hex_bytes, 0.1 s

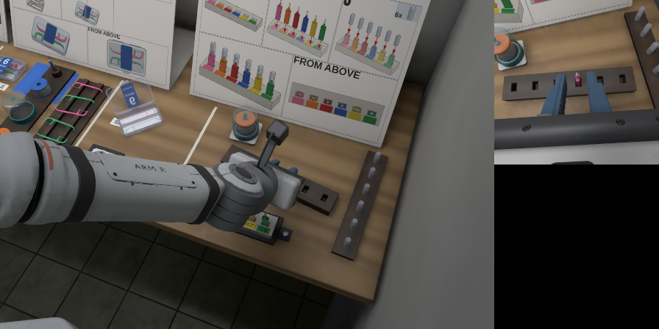R 40 653 406, 36 71 61, 87 0 -50, 24. Base. Camera 741, -3 84 54, 100 3 0

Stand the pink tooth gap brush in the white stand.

7DE7F686E7FA7E57F6C78800800800
